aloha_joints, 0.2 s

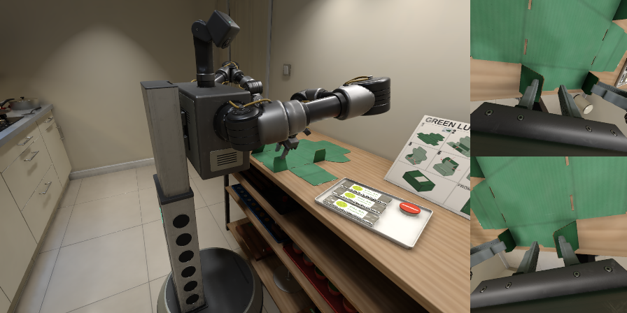R joints 102 18 -100 128 -56 -4 21, 387 -9 76, 1 41 -91, -2 -91 -41, 40. L joints 110 40 -114 135 -47 3 3, 389 143 76, -1 -41 -91, -2 -91 41, 40. Torso joints 686. Base. Camera -210 -781 499, 39 82 -42, 90 -43 -1
[1.925, 0.704, -1.989, 2.361, -0.826, 0.047, 0.047, 0.37, 1.777, 0.320, -1.745, 2.238, -0.971, -0.068, 0.366, 0.36, 0.686, 0.000, 0.000, 0.000]

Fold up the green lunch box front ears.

[1.844, 0.631, -1.987, 2.343, -0.801, -0.047, 0.061, 0.36, 1.716, 0.255, -1.768, 2.189, -0.956, -0.139, 0.351, 0.36, 0.686, 0.000, 0.000, 0.000]
